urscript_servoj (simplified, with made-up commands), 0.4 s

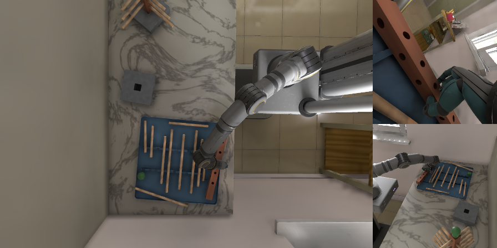R joints -30 72 33 56 10 65 -135, 333 452 31, 6 30 -95, -98 21 1, 17, tips 13 17 90, 14 58 91, 5 37 61. Torso joints 570. Base. Camera 516 213 1106, -3 3 -100, -100 -2 3
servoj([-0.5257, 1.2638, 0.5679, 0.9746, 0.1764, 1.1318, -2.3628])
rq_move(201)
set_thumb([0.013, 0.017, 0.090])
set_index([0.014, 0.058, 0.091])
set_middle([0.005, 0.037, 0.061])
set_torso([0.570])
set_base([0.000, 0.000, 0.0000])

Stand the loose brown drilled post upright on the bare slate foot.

servoj([-0.5043, 1.1763, 0.5768, 1.0407, 0.1887, 1.1345, -2.3138])
rq_move(250)
set_thumb([0.014, 0.027, 0.088])
set_index([0.016, 0.049, 0.088])
set_middle([0.005, 0.037, 0.057])
